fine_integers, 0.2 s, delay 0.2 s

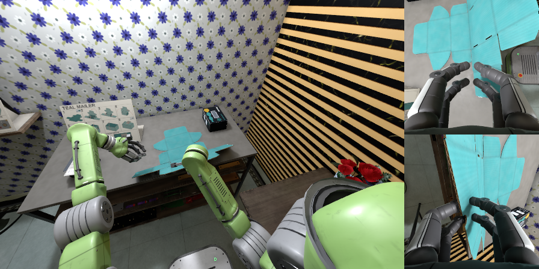R 502 -73 935, 52 0 -86, 86 0 52, 0, tips 18 -12 144, 18 3 143, -18 6 144, -18 -8 145. L 610 164 962, 12 -56 -82, -99 0 -14, 6, tips 18 11 146, 18 -11 147, -18 -11 147, -18 11 147. Base. Camera 112 -21 1523, 69 -20 -70, -28 -96 0
50235,-7273,93503,19197,19146,5372,0,1815,-1195,14390,1842,306,14338,-1842,575,14377,-1842,-815,14534,61005,16416,96151,18826,-19748,7261,628,1844,1128,14631,1842,-1100,14667,-1842,-1129,14671,-1842,1108,14673,0,0,0

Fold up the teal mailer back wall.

45966,-7442,86453,18823,18815,5699,0,1818,-451,14058,1842,-992,13737,-1842,-1288,13338,-1842,1559,13149,59849,8709,91661,18960,-19558,6312,653,1844,1132,14709,1842,-1092,14670,-1842,-1117,14674,-1842,1130,14677,-5,-18,-1
